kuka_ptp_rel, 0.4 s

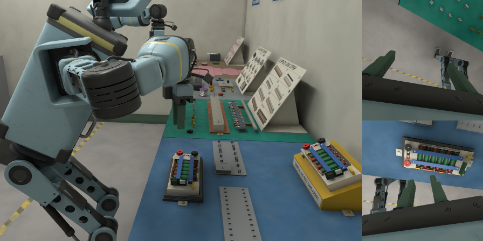R joints 127 75 -84 136 101 -98 53, 354 -313 960, 0 -1 -100, 16 -99 1, 32. L joints 34 107 16 115 114 -101 29, 365 446 1071, 0 0 -100, 0 -100 0, 110. Torso joints 372. Base. Camera 220 -1155 1257, 16 93 -32, 99 -16 2

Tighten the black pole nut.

END
